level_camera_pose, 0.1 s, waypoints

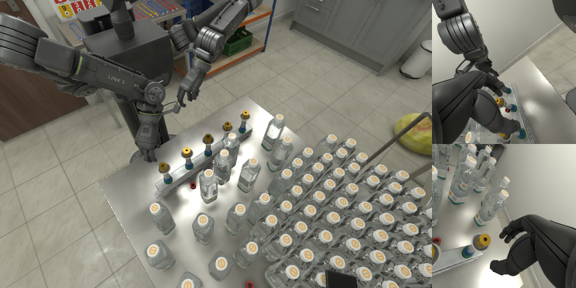R -187 608 385, 1 100 0, -19 0 -98, 41, tips 12 13 104, 20 66 105, 5 66 105, -8 34 53, -18 33 48. L -80 536 568, 0 100 -1, 66 0 75, 54, tips 12 -6 104, 20 -73 106, 6 -73 105, -8 -34 55, -18 -32 50. Base. Camera 823, 2 82 57, 100 -3 0
R453652346501600500481500402041t500500500i500500500m500500500r500500500l500500500 L480634392500600499566500575054t500500500i500500500m500500500r500500500l500500500 B500500500

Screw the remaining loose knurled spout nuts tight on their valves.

R449647352501600500463500407053t500493500i500507500m500507500r500500501l500500501 L480634393500600500566500575054i500501499l500500499 B500500499
